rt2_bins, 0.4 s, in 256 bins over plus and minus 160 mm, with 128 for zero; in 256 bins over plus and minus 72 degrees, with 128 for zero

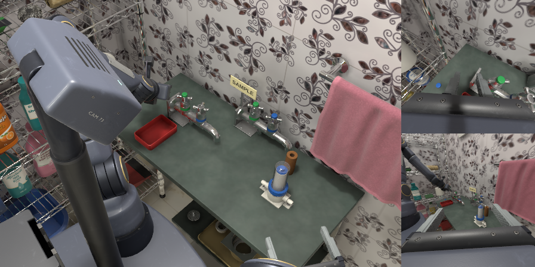R 309 -209 294, 45 89 -7, 89 -44 6, 110. L 417 496 142, 60 47 -65, 62 -79 0, 36. Base. Camera -113 -440 1123, 39 53 -75, 80 -60 0

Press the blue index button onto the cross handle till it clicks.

0 128 128 128 128 128 128 0 87 174 91 130 126 144 172 128 128 128
